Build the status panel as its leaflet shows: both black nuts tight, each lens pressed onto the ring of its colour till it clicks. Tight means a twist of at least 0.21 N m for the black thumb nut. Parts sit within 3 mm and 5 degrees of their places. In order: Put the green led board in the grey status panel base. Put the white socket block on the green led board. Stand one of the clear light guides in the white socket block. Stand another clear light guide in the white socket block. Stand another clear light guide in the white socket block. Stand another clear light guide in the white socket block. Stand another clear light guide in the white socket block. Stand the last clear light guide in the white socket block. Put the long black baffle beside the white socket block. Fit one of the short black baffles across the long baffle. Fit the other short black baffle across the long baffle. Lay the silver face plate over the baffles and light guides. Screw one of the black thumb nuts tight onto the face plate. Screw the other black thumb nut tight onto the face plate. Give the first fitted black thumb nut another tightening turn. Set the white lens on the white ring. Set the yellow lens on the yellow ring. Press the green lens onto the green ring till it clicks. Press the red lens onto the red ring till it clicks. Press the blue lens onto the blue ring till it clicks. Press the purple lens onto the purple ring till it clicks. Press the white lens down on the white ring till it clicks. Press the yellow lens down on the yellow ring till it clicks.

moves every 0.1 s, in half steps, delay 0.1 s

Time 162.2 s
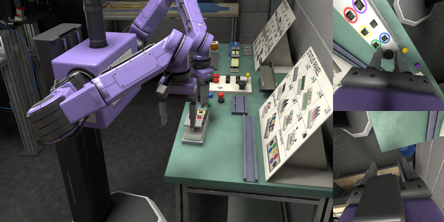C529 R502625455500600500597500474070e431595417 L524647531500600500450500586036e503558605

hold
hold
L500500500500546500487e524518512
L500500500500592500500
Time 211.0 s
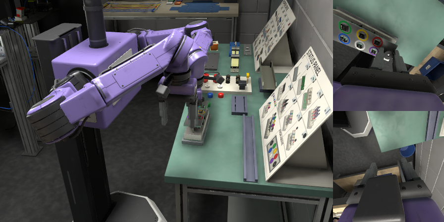C529 R502625455500600500597500474070e431595417 L515648495501600500481500402027e526602578

L500500500502656502500
L500500500500656502500e502570488
L500502500500656502500
L500502500500656500500e495570483
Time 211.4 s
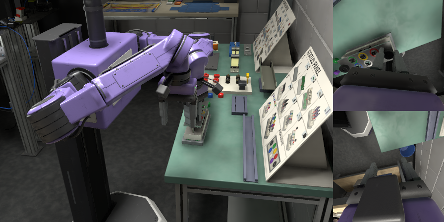C529 R502625455500600500597500474070e431595417 L515648495500600501415501448027e526611575

L500502500500648500500e496548489
L500502500500610502500
L500500500500556502514
L500500500500482502509
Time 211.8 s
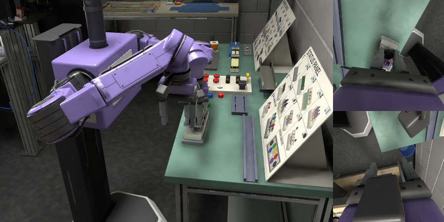C529 R502625455500600500597500474070e431595417 L515648495500600501400500509041e526617574

L500500500500418500500e504462511
L500498500500374500500
L500498502498354500500e504438515
L500498502498346500500
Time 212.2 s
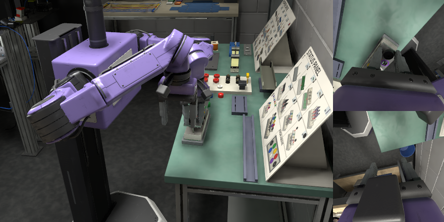C529 R502625455500600500597500474070e431595417 L515648495500600501409500460036e526610576

L500500500498344500500e498436514
L502498500500344500500
L500498500500344500500e490438509
L500498500500344500500
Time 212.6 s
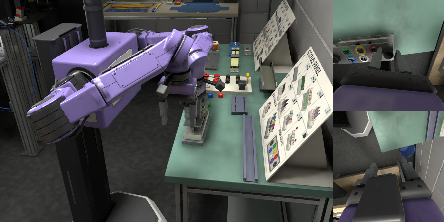C529 R502625455500600500597500474070e431595417 L515648495500600500468500405036e526600578

L500500500500344500500e483436505
L500500500500344500500e479436503
L500498500500344500500
L500498500500344500500e474436500
